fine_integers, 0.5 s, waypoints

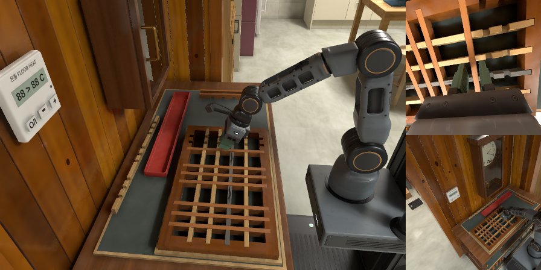R 492 -30 852, 42 0 -91, 0 -100 1, 24. Camera 455 761 1488, 11 -79 -61, -99 -12 -3
49237,-2971,85218,30644,48,6715,2410

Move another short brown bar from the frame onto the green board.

49296,-2885,82805,30671,51,6732,2410
